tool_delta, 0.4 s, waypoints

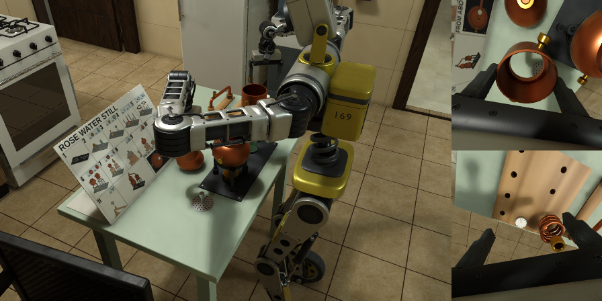R 162 772 1464, 0 100 0, -99 0 -15, 108. L -135 743 1000, 0 100 0, 97 0 -25, 87. Base. Camera 945, 0 62 78, 100 0 0

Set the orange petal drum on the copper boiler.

R500500501 L528556425500500500490 B500500500
